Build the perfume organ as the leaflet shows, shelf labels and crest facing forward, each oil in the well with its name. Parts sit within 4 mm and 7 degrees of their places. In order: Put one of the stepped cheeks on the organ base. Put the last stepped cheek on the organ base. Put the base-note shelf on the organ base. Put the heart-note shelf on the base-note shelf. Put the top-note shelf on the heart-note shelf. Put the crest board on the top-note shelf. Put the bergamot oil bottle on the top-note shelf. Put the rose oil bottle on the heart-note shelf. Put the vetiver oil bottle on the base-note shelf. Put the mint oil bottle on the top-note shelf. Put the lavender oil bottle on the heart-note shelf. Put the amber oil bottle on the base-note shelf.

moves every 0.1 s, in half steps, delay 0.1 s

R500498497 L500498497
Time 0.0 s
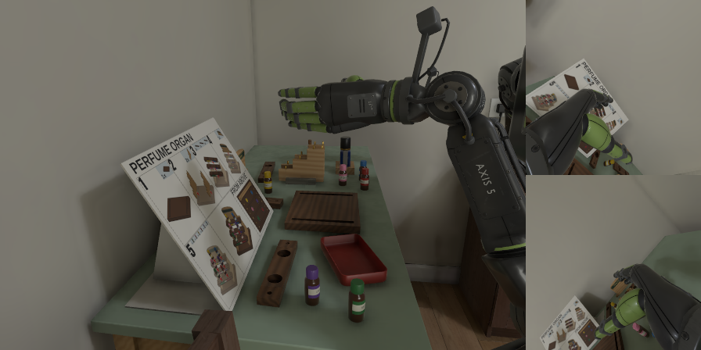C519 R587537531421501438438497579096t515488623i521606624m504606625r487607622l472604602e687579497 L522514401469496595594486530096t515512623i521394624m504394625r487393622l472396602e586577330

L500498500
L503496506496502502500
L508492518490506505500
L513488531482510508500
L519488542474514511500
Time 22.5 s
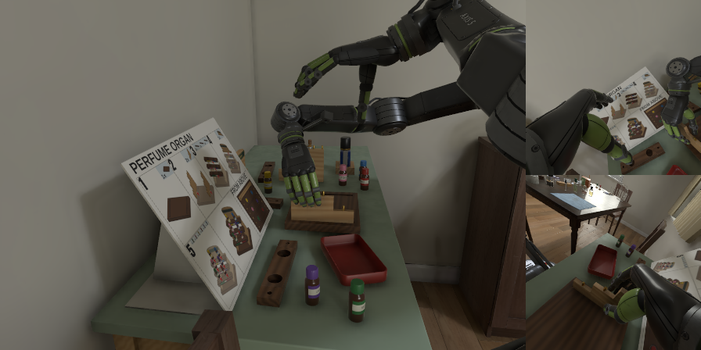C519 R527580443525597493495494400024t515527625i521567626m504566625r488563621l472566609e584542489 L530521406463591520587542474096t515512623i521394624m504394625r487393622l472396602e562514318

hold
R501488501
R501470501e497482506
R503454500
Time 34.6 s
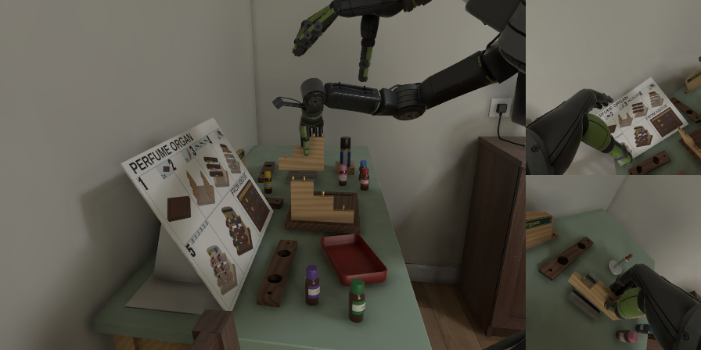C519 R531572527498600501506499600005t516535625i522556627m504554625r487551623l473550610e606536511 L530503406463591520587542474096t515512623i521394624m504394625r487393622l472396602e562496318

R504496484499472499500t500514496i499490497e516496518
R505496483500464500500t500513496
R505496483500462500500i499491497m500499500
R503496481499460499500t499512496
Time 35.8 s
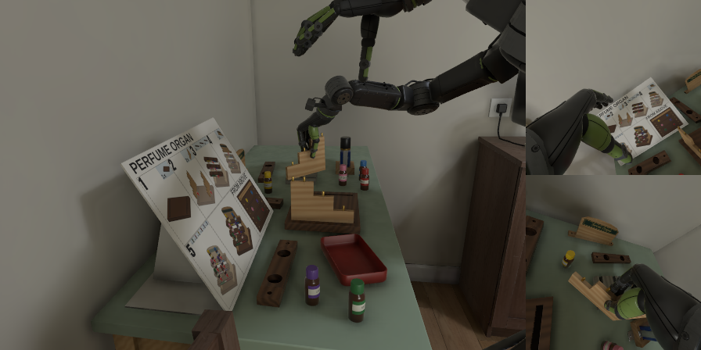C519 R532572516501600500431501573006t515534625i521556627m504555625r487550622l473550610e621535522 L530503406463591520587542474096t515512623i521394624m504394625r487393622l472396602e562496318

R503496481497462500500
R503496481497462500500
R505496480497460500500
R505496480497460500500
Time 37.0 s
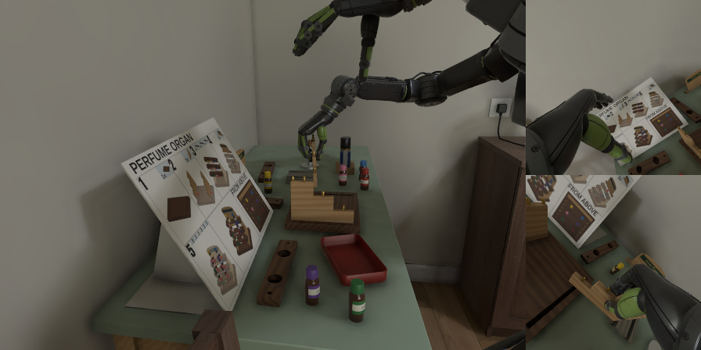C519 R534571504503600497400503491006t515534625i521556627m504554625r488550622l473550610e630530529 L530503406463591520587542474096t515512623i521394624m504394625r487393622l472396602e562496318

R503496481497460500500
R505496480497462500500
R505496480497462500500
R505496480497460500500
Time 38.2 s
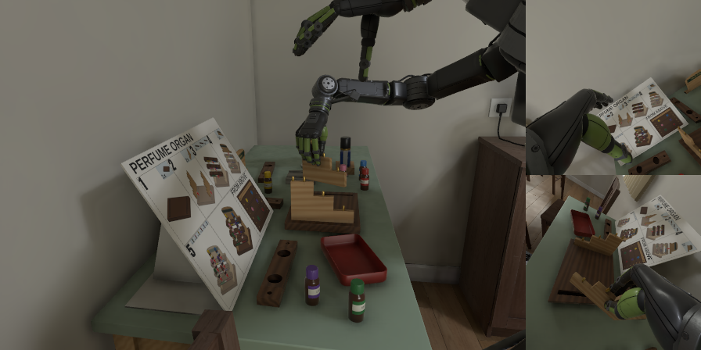C519 R536571492506600496446500416006t515534625i521555626m504554625r487550621l473550610e618531523 L530502406463591520587542474096t515512623i521394624m504394625r487393622l472396602e562496318

R505496480496462502500
R505496480497462500500
R505498480497460500500
R503498481497462500500
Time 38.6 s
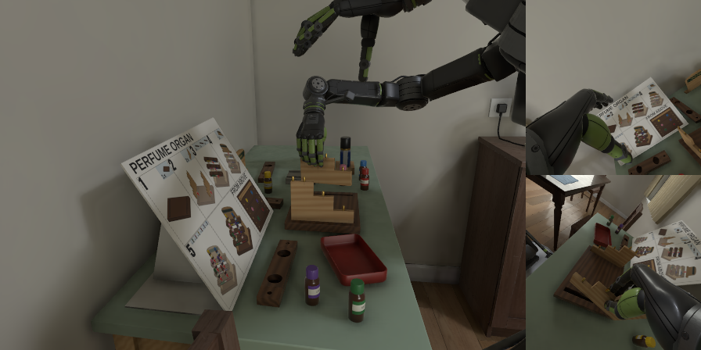C519 R536571488507600495473497404006t515534625i521555626m504554625r487550621l473550610e611530519 L530503406463591520587542474096t515512623i521394624m504394625r487393622l472396602e562496318

R502500483497466500500
R504510487497478500500
R503518494500490500500
R504514498
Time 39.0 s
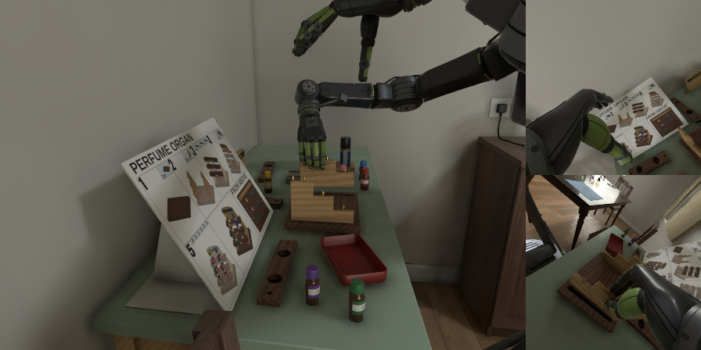C519 R536573485507600495494495400006t515534625i521555626m504554625r487550621l473550610e605530514 L530503406463591520587542474096t515512623i521394624m504394625r487393622l472396602e562496318

hold
hold
hold
hold
R498504496504498496500t498512497i500493498m500501500r501498499
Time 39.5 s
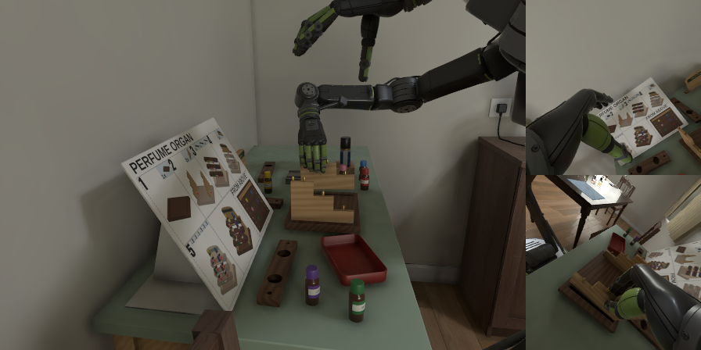C519 R536574485508600495495496400006t515534625i521555626m504554625r487550621l473550610e605531513 L530503406463591520587542474096t515512623i521394624m504394625r487393622l472396602e562496318

R496510496507496493500
R497506494507498495500
R500500497i499492497m500498499
hold
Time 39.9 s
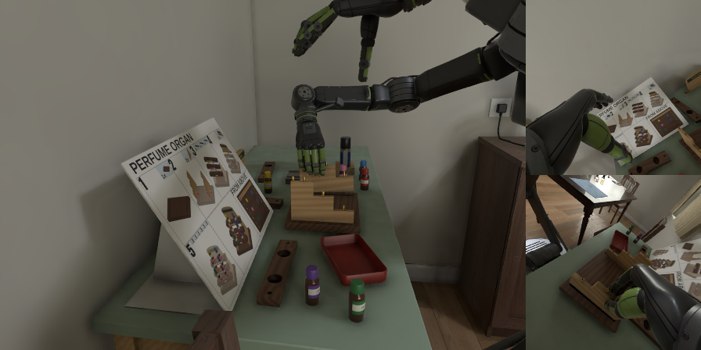C519 R536576485511599499496500400006t515534625i521556627m504555625r488551622l473550610e602530511 L530503406463591520587542474096t515512623i521394624m504394625r487393622l472396602e562496318

hold
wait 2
R503498500
R504500498501502499500
R504502498
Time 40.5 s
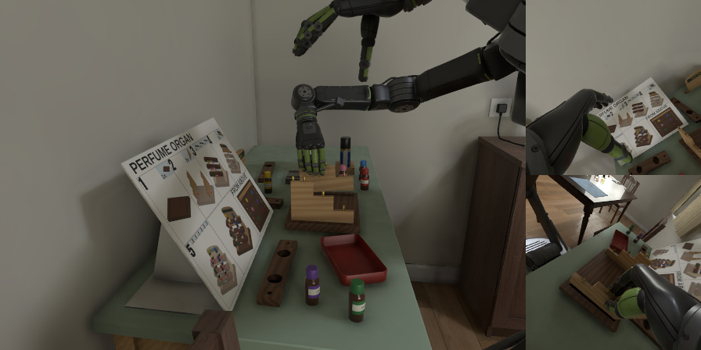C519 R536576485511599500496500400006t515534625i521556626m504554625r488550622l473550610e602530511 L530503406463591520587542474096t515512623i521394624m504394625r487393622l472396602e562496318

R501506499
R500508500
R499508499
R496508499500500503500
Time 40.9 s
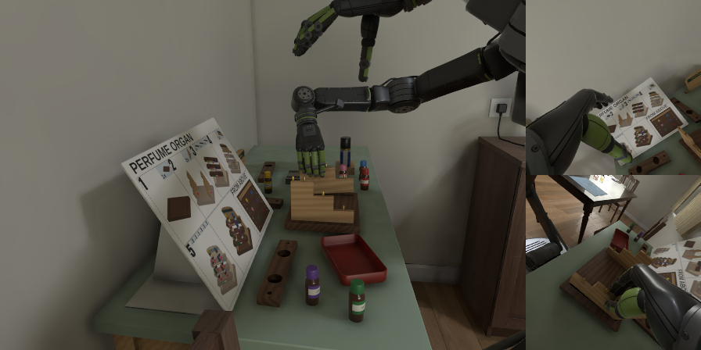C519 R536578485512599500495501400006t515534625i521556626m504554625r488550622l473550610e602531510 L530503406463591520587542474096t515512623i521394624m504394625r487393622l472396602e562496318

R496506499502500504500
R501506499502500507500
R507508498502500510500
R510508498502500510500t500512496m500499500r500498499
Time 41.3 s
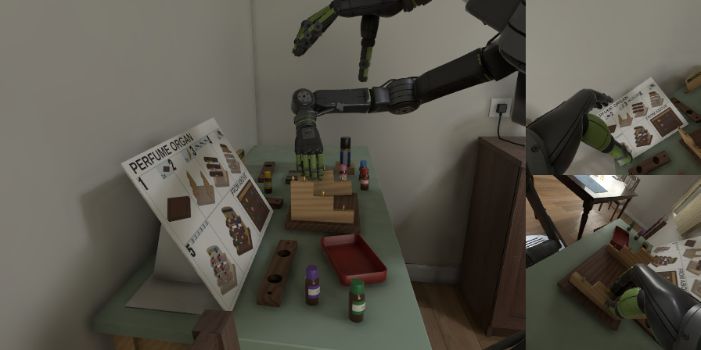C519 R535580485509600501495501400006t515534625i521556626m504554625r488550622l473550610e602532510 L530503406463591520587542474096t515512623i521394624m504394625r487393622l472396602e562496318

R510508498500500508500
R507506498
R504502498501500501500
hold
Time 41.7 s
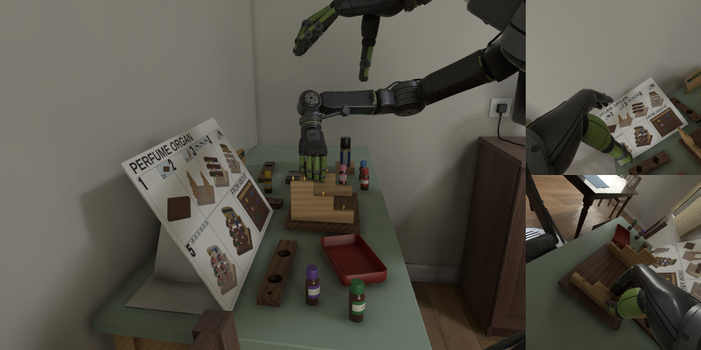C519 R536581485503600501495501400006t515534625i521556626m504554625r487550621l473550610e606533513 L530502406463591520587542474096t515512623i521394624m504394625r487393622l472396602e562496318

hold
R503502500
hold
hold
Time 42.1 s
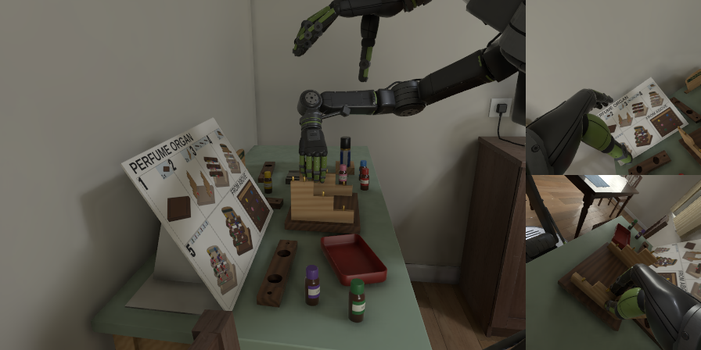C519 R536581485503600502495502400006t515534625i521556626m504554625r487550621l473550610e606533513 L530503406463591520587542474096t515512623i521394624m504394625r487393622l472396602e562496318

Rt499509498i500495499
Rt500503500i500498500m500499500r500499500
Rt500499500i500501500m500501500r500501500l500501500
Rt500497499i500505500m500504500r500503500l500504500
Rt500495499i500505499m500506500r500503499l500505500
Rt500491499i500515499m500511500r500512500l500516500
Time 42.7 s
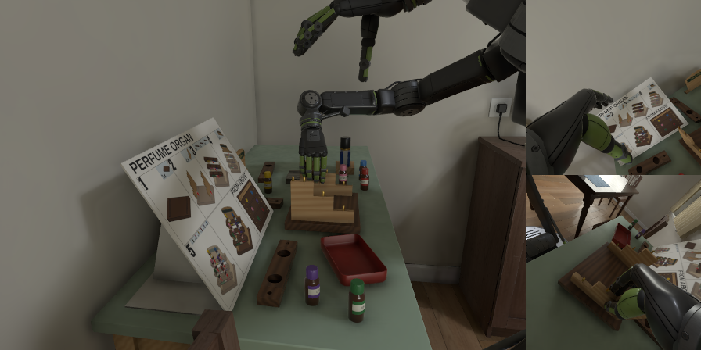C519 R536582485503600502495502400009t515532625i521558627m504555625r487552622l473552610e606534513 L530503406463591520587542474096t515512623i521394624m504394625r487393622l472396602e562496318

Rt500495500i500508499r501510500l500512500
Rt500498500i500504499r501509500l500507500
Rt500501500r500506500l500505500
hold
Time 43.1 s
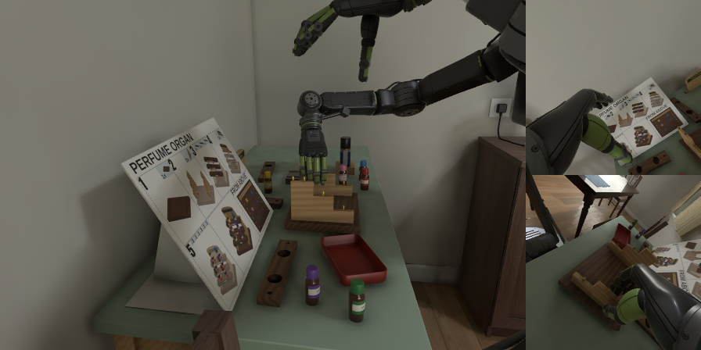C519 R536582485503600502495502400026t515526625i521568626m504566625r488563621l473565610e606534513 L530503406463591520587542474096t515512623i521394624m504394625r487393622l472396602e562496318

R501496499t500501500i500499500 L501498496
R501478499 L499498480
R501458499 L496498461
R501444499 L494498445
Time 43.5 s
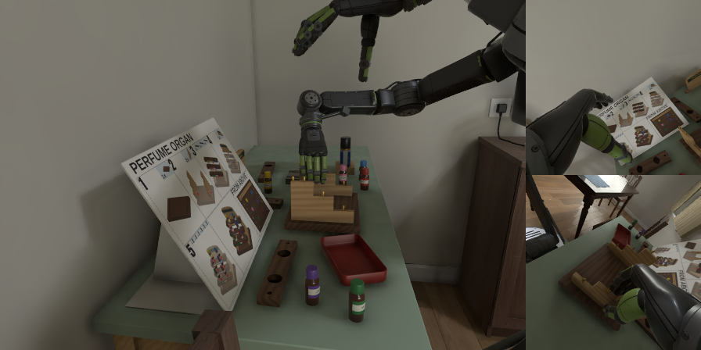C519 R536580485503600502495502400025t515527625i521566625m504566625r487567621l473569610e606533513 L529503405463591520587542474096t515512623i521394624m504394625r487393622l472396602e563496316

R503436497e495472512 L492498435
R503430497 L493498439
R503428497499500501500 L494496451
R504436487498502509500 L497498473
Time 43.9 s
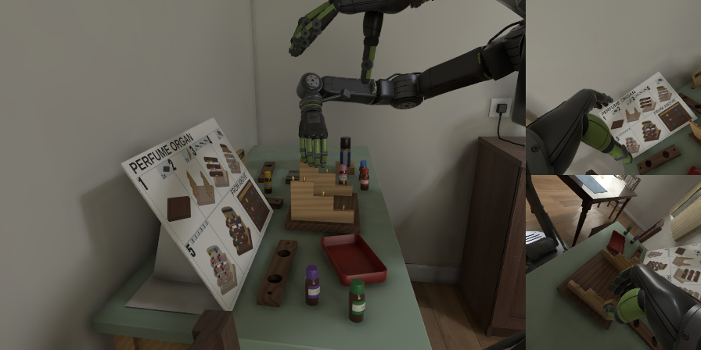C519 R536567485503600502495502400025t515527625i521566625m504566625r487567621l473569610e606528516 L527502392463591520587542474096t515512623i521394624m504394625r487393622l472396602e570498305

R507448474501502517500t500495500i500506500m500506500r500506500l500506500
R511460461500504527500t500484500i500516500m500515500r500512501l500515500
R514466453499506534500m500515500r500512500
R515470448497506535500r500510500l500509499
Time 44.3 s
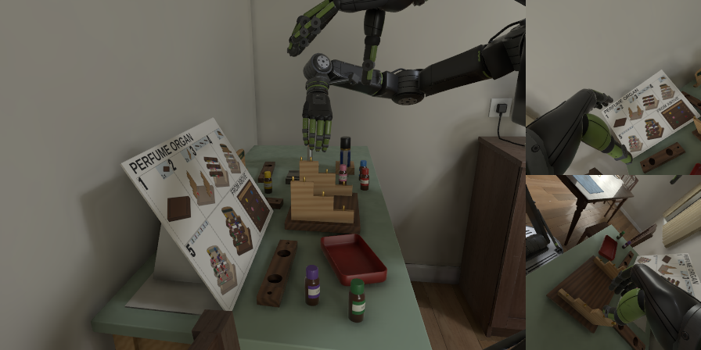C519 R537556479490599502493501400037t515521625i521573625m504573625r487572622l472576610e610526520 L526503389463591520587541474096t515512623i521394624m504394625r487393622l472396602e572499302

R515472446497506535500
R514474450497506533500r500503500
R512476457497504530500
R507486474498502517500
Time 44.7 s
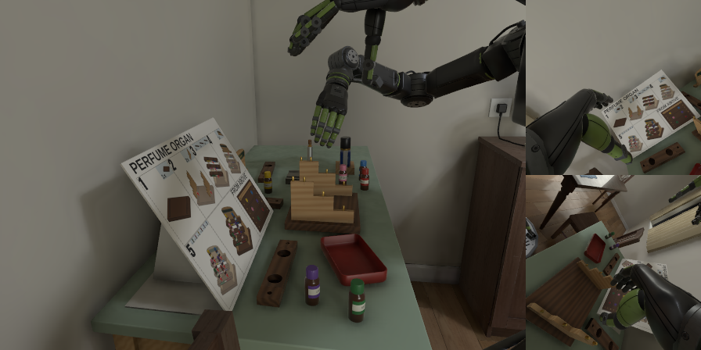C519 R538550468465593502488498401056t515511625i521582625m504582625r487582622l472584609e618529524 L527502389463591520587542474096t515512623i521394624m504394625r487393622l472396602e572499302

R504494490
R501498499499500501500
hold
hold
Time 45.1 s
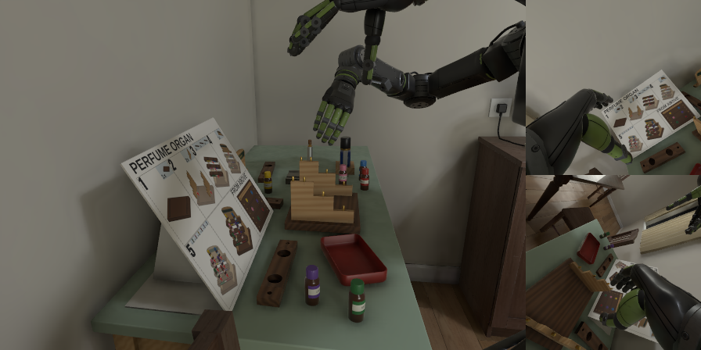C519 R539548465457590502488496401057t515511625i521582625m504583625r487582622l472584609e620530524 L527503389463591520587542474096t515512623i521394624m504394625r487393622l472396602e572499302

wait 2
R503498500
R503498503 L503498500
hold
R503498500
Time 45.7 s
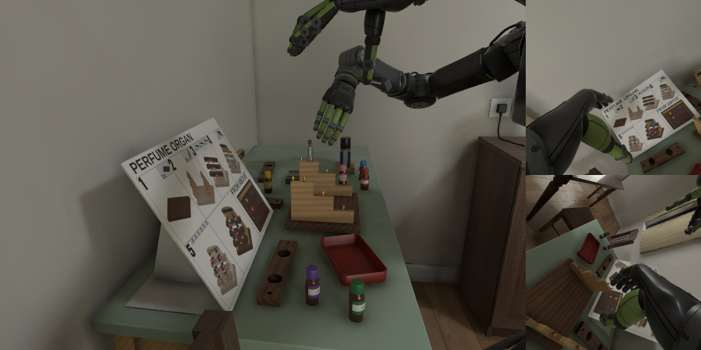C519 R539548465457590501488496401057t515511625i521582625m504582625r487582622l472584609e620530524 L527503389463591520587542474096t515512623i521394624m504394625r487393622l472396602e572499302

hold
hold
B501497502
B504489506
B508478512
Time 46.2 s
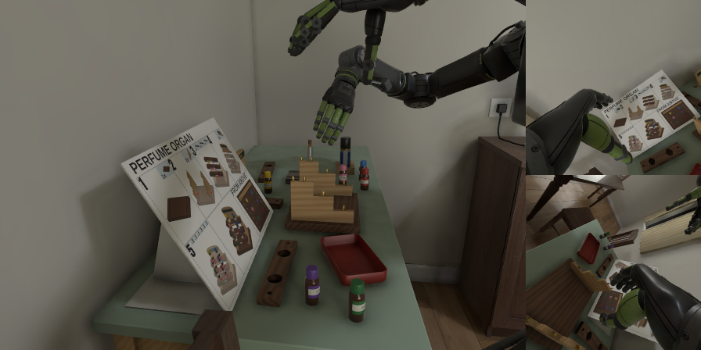C519 R539548465457590502488496401057t515511625i521582625m504583625r487582622l472584609e620530525 L527503389463591520587542475096t515512623i521394624m504394625r487393622l472396602e572499302

B512467518
B516458524
B519451528
B521446531
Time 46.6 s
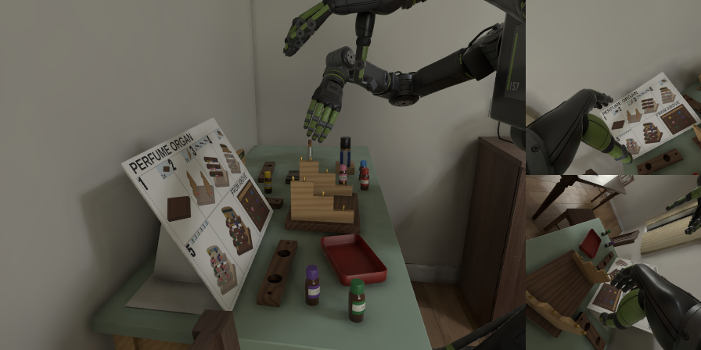C519 R532548475457590499494496400057t515511625i521582625m504583625r487582622l472584609e611530537 L525502398461591517589542480096t515512623i521394624m504394625r487393622l472396602e574499313

L501498499 B521444531
B522444532
B521447531
B519451528
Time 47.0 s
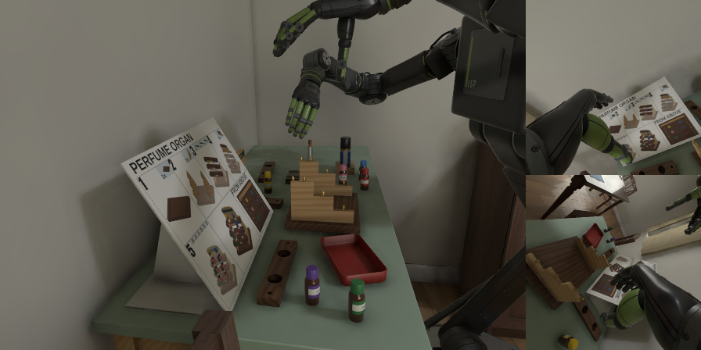C519 R520548488457590494504496400057t515511625i521582625m504583625r487582622l472584609e593530557 L520502411460591513590542489096t515512623i521394624m504394625r487393622l472396602e579499330

B516458524
B512466519
B508477513
R504496493501500501500 B504488507
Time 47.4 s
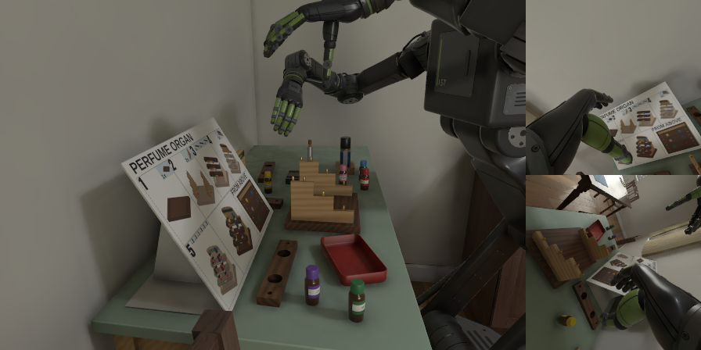C519 R511548498458590491511495401057t515511625i521582625m504582625r487582622l472584609e577530572 L516502421459591510591541495096t515512623i521394624m504394625r487393622l472396602e581499344

R504496493
hold
hold
hold
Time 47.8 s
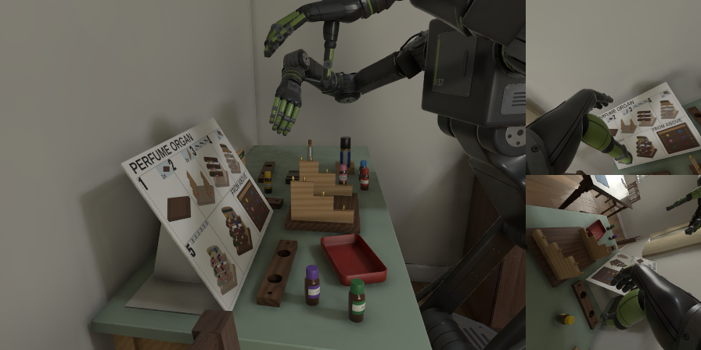C519 R511548497458590492512496401057t515511625i521582625m504583625r487582622l472584609e575530574 L517502420459591510591542496096t515512623i521394624m504394625r487393622l472396602e582499346

hold
hold
hold
hold
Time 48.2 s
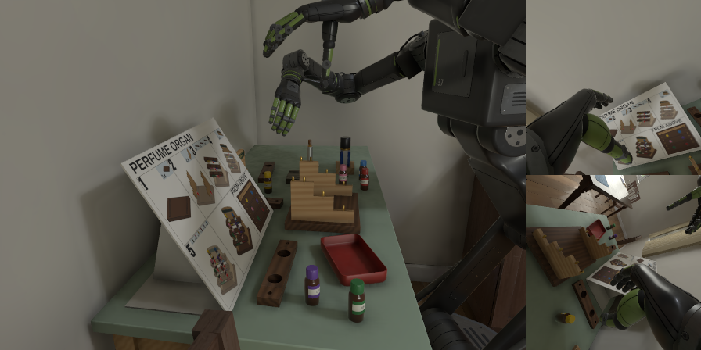C519 R510548498458590492511496401057t515511625i521582625m504582625r487582622l472584609e575530574 L516502421459591510591541495096t515512623i521394624m504394625r487393622l472396602e581499347

R500500497 L503500497t500499500i500501500m500501500r500501500l500501500
R490514493500504494500 L494516489501494493500t500489501i500512501m500512500r500512500l500509505
R477532487498508487500 L482536481502488486500t500488501i500514501r500512500l500508504
R462550479498514482500 L473554473502482480500t500486501i500513500m500512500r500512500
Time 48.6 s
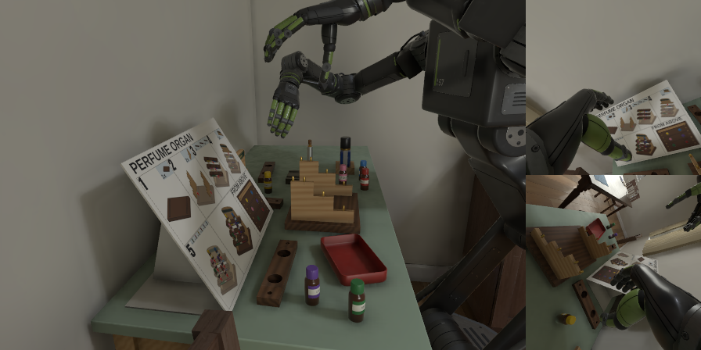C519 R509550497460591492509495401057t515511625i521582625m504583625r487582622l472584609e574530573 L515505419462592510592538499089t515505624i521402625m504401625r488400622l472400605e581499347

R454562474499518477500 L469564466502478477500t500487500i500512500m500512500r500512500l501511503
R448570471502520474500 L467568462503476476500t500489500i500505500m500512500r500512500l500506502
R448572471502520474500 L467570462500476476500t500495500i500505500m500505500r500505500l500505501
R448572471500520476500 L467568465499476477500i500501500r500503500l499501499
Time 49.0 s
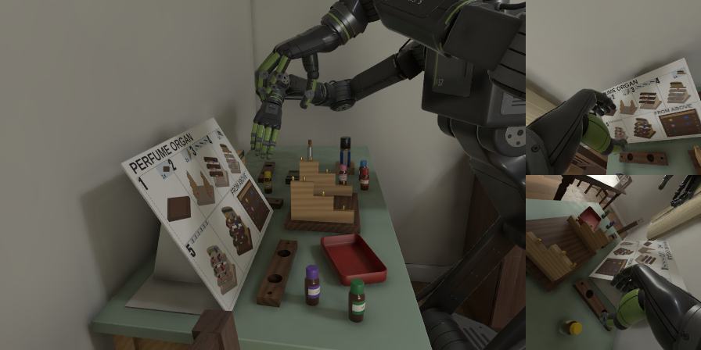C519 R498565491477597496495494400057t515511625i521582625m504582625r487582622l472584609e567535563 L508520412478597506597521515060t515490624i521415625m504416625r488415622l473415610e579503348

R449572472502520477500 L469568466498476476500t500493500i500505500m500501500l499500499e481514518
R455564475503518479500 L469568466498476476500t500498500i500502500m500502500l499497498e480510519
R460554479505516483500 L469570463496476478500t500494500i500504500m500503500l499497498
R474546487504512490500 L467570465495476476500t500502500i500499500m500501500l499498499
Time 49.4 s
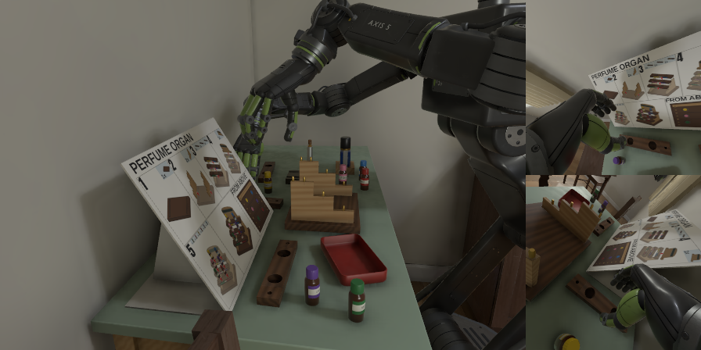C519 R487581486495600499480498402057t515511625i521582625m504582625r487582622l472584609e559537547 L501536404496600502595503532054t515487625i521418625m504417625r488417622l473418611e575506352

R487532493501506496500 L467568465493476478500l499497499
R496518499 L469568466492476479500
L470564467491478481500l499496498
L475554471492480482500l499496498
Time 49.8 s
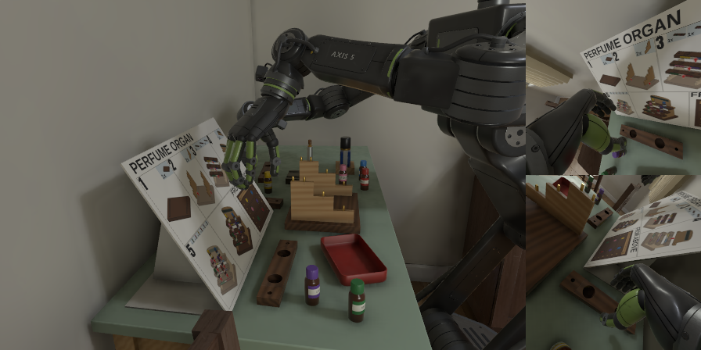C519 R484587484499600500476500403057t515511625i521582625m504582625r487583622l472584609e556537539 L494552396513599498587489549055t515488625i521418625m504417625r488417622l473419611e570511359

L479544478494484486500
L490524488
L500506497497498500500
hold
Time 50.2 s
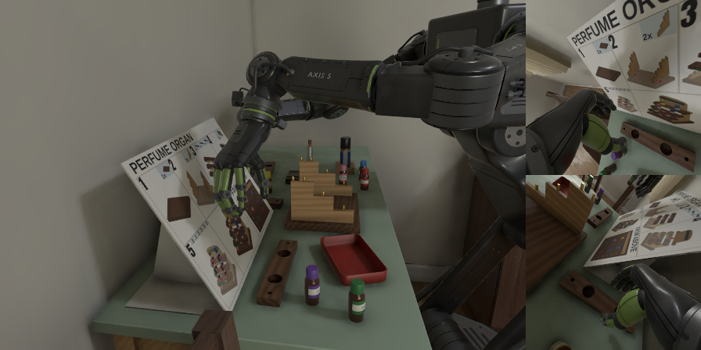C519 R484587484499600500476500403057t515511625i521582625m504582625r487582622l472584609e556537539 L490560391522597496581484557055t515488625i521418625m504417625r488417622l473419611e565513365

hold
L501496501
hold
R503498500
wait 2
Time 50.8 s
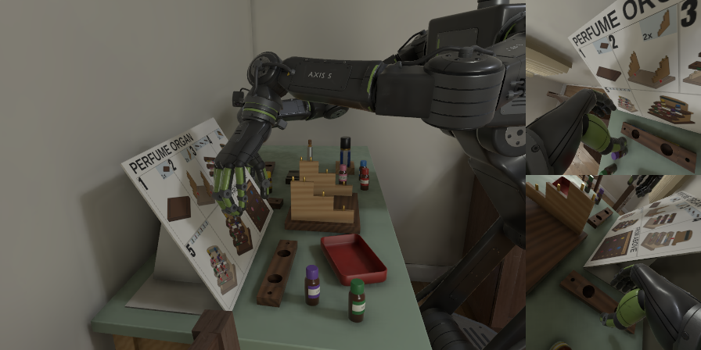C519 R484587484499600500476500403057t515511625i521582625m504582625r487583622l472584609e556537539 L490560391522598496581485557055t515488625i521418625m504417625r488417622l473419611e565513365

hold
L501498501
L500498503
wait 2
L503496500
